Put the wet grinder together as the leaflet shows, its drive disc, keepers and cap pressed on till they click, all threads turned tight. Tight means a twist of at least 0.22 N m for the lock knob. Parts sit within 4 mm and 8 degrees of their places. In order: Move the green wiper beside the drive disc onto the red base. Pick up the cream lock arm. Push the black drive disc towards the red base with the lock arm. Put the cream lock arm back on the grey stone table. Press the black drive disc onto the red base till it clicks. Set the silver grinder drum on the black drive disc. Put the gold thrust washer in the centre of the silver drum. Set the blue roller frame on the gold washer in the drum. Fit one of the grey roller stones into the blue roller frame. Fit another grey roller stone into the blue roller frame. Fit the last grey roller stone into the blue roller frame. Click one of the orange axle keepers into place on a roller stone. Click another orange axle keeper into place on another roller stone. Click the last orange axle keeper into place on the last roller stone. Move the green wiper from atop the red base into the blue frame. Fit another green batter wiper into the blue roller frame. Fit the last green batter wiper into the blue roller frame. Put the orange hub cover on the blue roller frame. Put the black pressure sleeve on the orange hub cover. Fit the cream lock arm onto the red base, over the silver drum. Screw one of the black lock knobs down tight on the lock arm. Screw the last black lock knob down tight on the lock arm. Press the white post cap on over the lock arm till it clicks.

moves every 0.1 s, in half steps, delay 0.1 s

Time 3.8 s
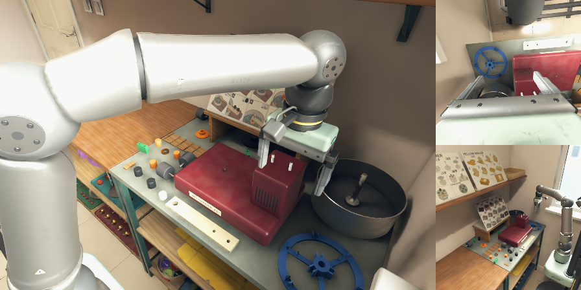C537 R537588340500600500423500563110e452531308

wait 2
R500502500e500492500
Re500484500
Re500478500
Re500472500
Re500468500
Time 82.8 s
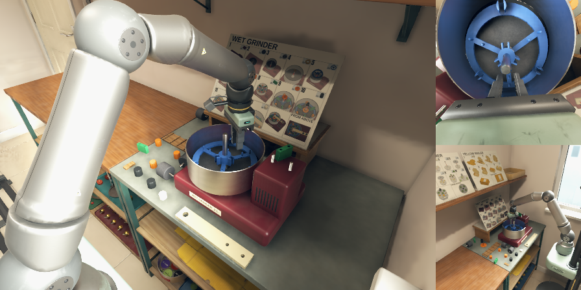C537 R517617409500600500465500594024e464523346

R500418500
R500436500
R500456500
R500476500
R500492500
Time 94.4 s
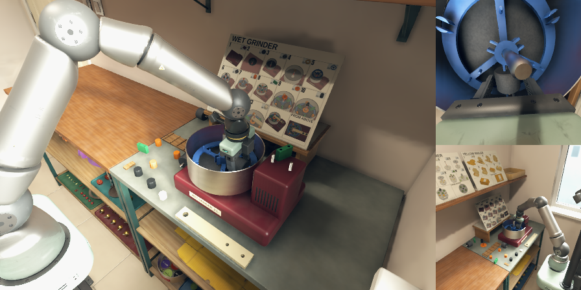C537 R519630397510599512562484577064e438525369

R485428509496488496500
R466424525492472495500
R445426541487460493500
R430434550487456493500
R418448557485454491503
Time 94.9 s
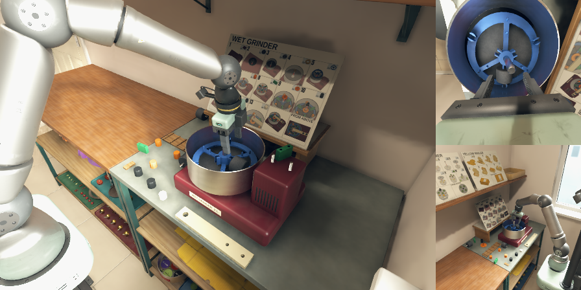C537 R511611402512599508546487588064e427518366

R415466561483448491500
R411482565483444491500
R407494568483446489500
R407512568483446489500
R413534565483444489500
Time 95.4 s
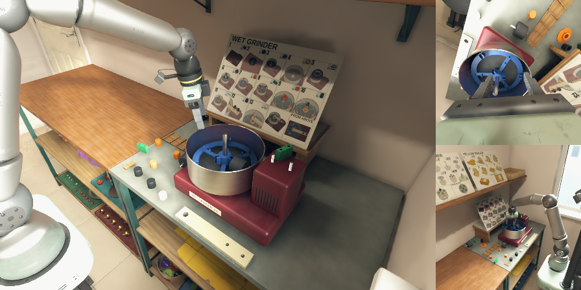C537 R487602420519598501498499600067e412512364

R430556554483442489500
R449574538483442491500
R468590525483442491503
R479604518483442489500
R487606511485448489500
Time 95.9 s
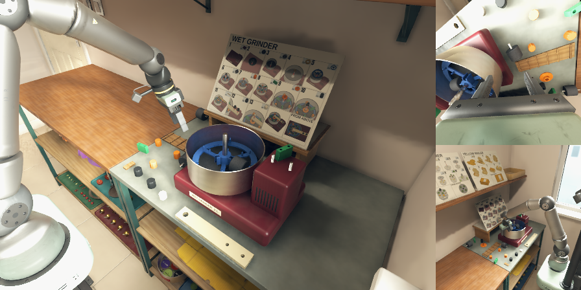C537 R470619432529596499446518582070e408514372

R496598504487456491500
R502576500492468495500
R502552500494478497500
R500528500496488498500
R498510500
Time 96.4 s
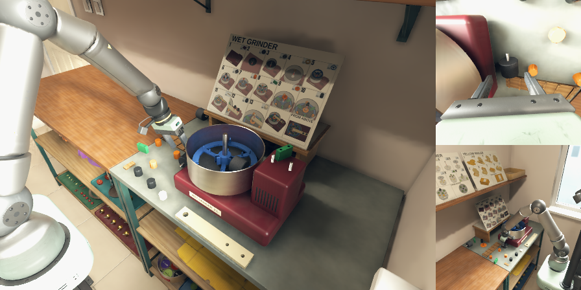C537 R469643434536593500421530554070e411522384

R500502500
hold
hold
hold
R504510500500498498494
R508520501500498498493
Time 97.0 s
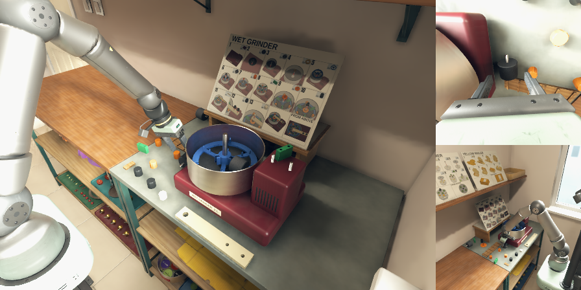C537 R469644434536593500421531552070e411522385

R512530503
R516534501
R516536501
R514536499
R512530499
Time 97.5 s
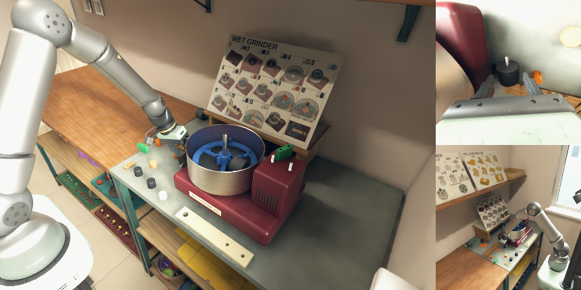C537 R472652434537593500420532552063e414527391

R508522499
R504510502
R502502500
hold
R500500500502500500460
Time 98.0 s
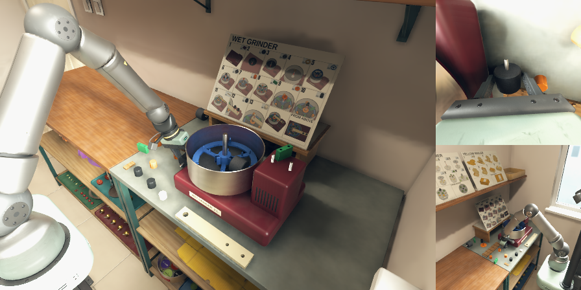C537 R474657434537593500420532552063e416530394

R500500500500500500460
R500500500500500500460
R500500500500500500490
R500500500500500500490
R500500500500500500490
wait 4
R496482500
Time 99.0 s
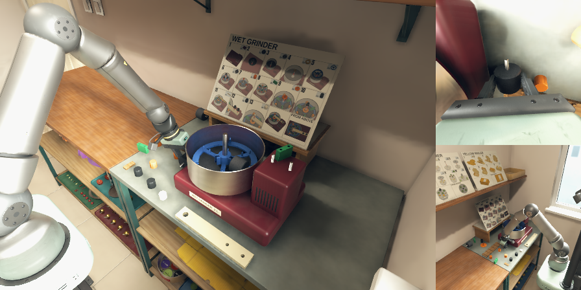C537 R474657434537593501421531552053e415530394

R492462501
R492432499
R496406500
R500386500
R500376500500502502500
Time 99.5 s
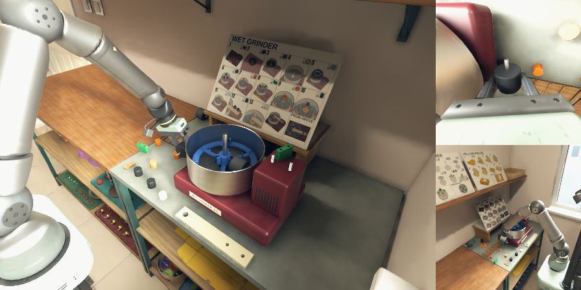C537 R473640434537593501420531552053e413523385

R500372500502514502500
R502378496504524504500
R512398481506528505500
R527422460506530505500
R547452432506532505500
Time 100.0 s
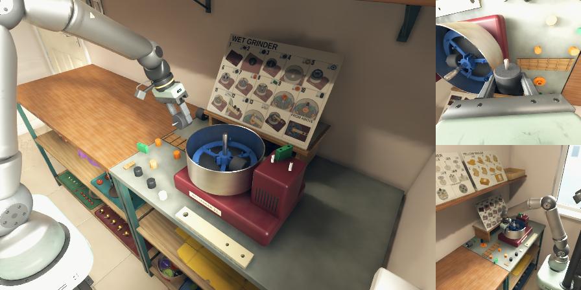C537 R475609431534594498430526566053e408513368

R561482411506534503500
R566518404506534503500
R561546409506532505500
R548564428504530506500
R536568445504526504500
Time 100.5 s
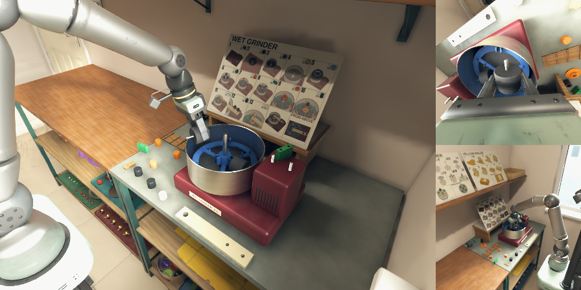C537 R491612407528596494453518586053e412511361

R523554466502518502500
R512534481502512502500
R503514492
hold
R500498500
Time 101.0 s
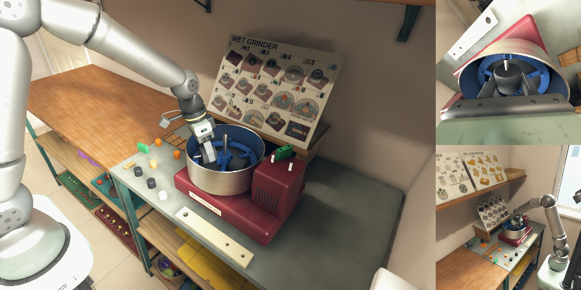C537 R495623401525597493464516592053e418514365

hold
hold
hold
R500508500
R502516500
R502518500
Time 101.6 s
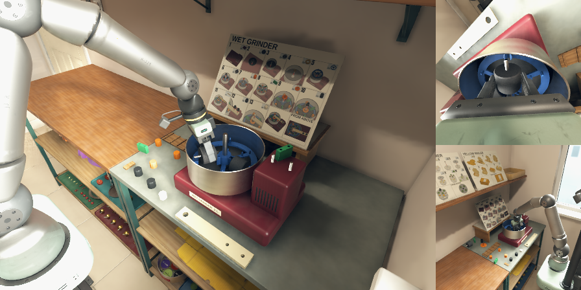C537 R495624401525597493464516592053e418515365

R500516500
R498518500
R500520500
R500520500
R500518500
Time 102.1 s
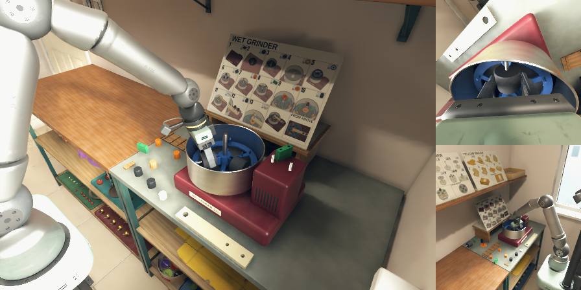C537 R496629401525597493464516592053e421516368

R500510500
hold
hold
R500498500
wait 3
R500500500500500500511
hold
